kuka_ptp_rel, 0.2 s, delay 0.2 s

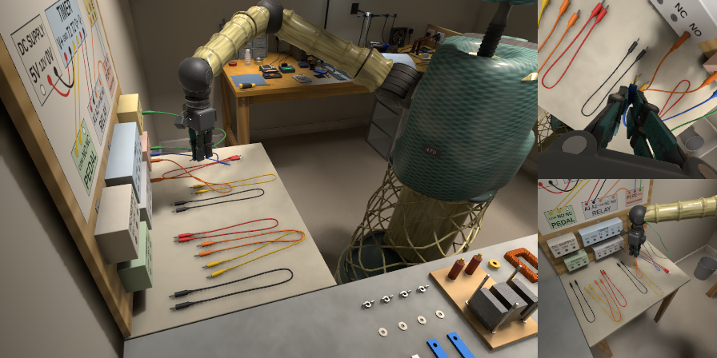R joints 132 57 45 95 -69 -80 28, 759 -452 165, 3 0 -100, -1 -100 0, 10. Torso joints 573. Base. Camera 1171 255 676, -56 -57 -61, -73 69 3

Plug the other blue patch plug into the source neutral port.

PTP_REL {A1 3.89, A2 2.14, A3 -1.01, A4 -1.43, A5 -0.47, A6 -3.42, A7 3.77}
GRIP(0.4)
